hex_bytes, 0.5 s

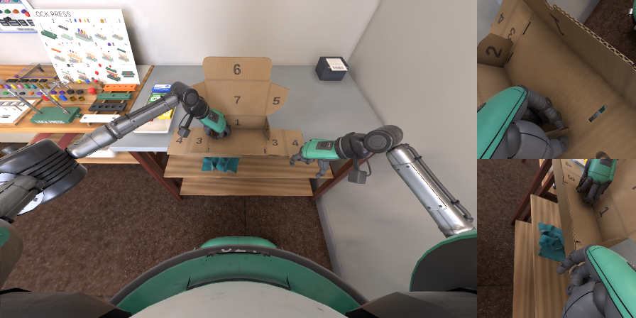R 221 463 256, 5 100 -2, -85 6 53, 49, tips 15 3 124, 15 91 125, 6 43 74, -10 40 66, -21 39 60. L -105 488 425, -27 92 29, -95 -30 5, 13, tips 17 -40 124, 22 -55 120, 3 -82 119, -14 -90 120, -27 -91 109. Base. Head 0 52. Camera 1306, 0 84 54, 100 0 0

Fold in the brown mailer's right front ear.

661A117E28048077FF7BF800800800800800800800800800800800800800800800800800800800800800FFF800800800800800800800800800800800800800800800800800800800800
